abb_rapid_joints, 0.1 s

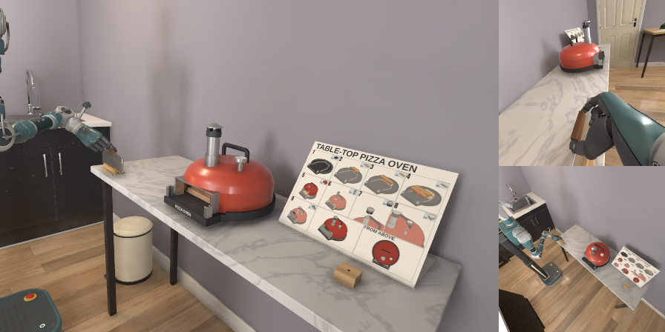R joints -5 -1 -38 102 -60 -90 140, 450 -64 969, 72 -2 -70, -2 -100 1, 34, tips 13 13 124, 16 81 126, 6 43 69, -10 40 61, -21 39 55. Torso joints 906. Base. Camera -55 -1357 1284, 72 65 -26, 69 -72 9
MoveAbsJ [-4.9,-0.7,-37.8,101.9,-59.8,-90.5,139.7], vmax, fine, tool0;
g_MoveTo 34.0;
Set_thumb [13.4,13.1,124.5];
Set_index [16.5,80.9,125.6];
Set_middle [6.3,43.4,69.3];
Set_ring [-9.7,40.3,61.2];
Set_little [-20.6,39.0,55.2];
Set_torso [905.9];
Set_base [0.0,0.0,0.0];

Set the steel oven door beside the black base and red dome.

MoveAbsJ [-5.8,-1.0,-38.5,106.5,-60.8,-92.8,136.3], vmax, fine, tool0;
g_MoveTo 19.2;
Set_thumb [19.5,55.6,111.5];
Set_index [20.0,38.9,112.1];
Set_middle [6.3,43.4,66.3];
Set_ring [-9.7,40.3,59.5];
Set_little [-20.6,39.0,53.3];
